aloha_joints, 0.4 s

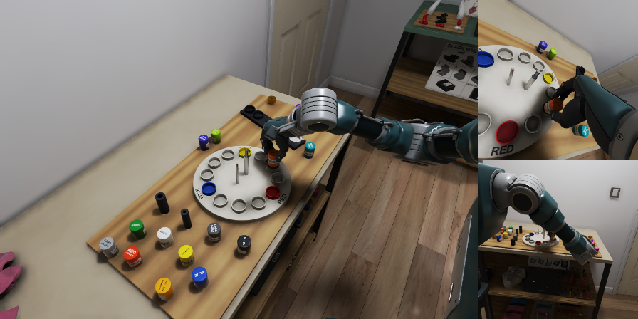R joints 21 42 -25 127 19 -101 58, 480 -213 81, 0 0 -100, 92 -39 0, 22, tips 15 28 124, 24 65 125, 6 65 125, -10 42 56, -22 42 51. Torso joints 691. Base. Camera 233 289 609, 42 -57 -71, -82 -58 -1
[0.374, 0.738, -0.441, 2.217, 0.336, -1.768, 1.019, 0.23, 0.015, 0.028, 0.124, 0.024, 0.065, 0.125, 0.006, 0.065, 0.125, -0.010, 0.042, 0.056, -0.022, 0.042, 0.051, 0.691, 0.000, 0.000, 0.000]

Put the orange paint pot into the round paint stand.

[0.352, 0.738, -0.447, 2.205, 0.319, -1.739, 1.023, 0.08, 0.018, 0.053, 0.114, 0.022, 0.051, 0.121, 0.006, 0.052, 0.120, -0.011, 0.042, 0.057, -0.022, 0.042, 0.050, 0.691, 0.000, 0.000, 0.000]
